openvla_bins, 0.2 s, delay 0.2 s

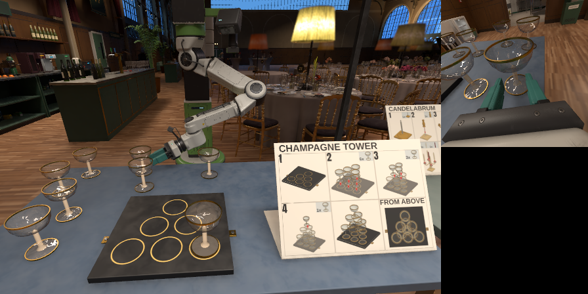R -305 56 987, -86 46 -21, -39 -35 85, 46. Base. Camera 487, -1 -92 -38

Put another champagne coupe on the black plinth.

114 135 125 128 128 128 98 128 128 128
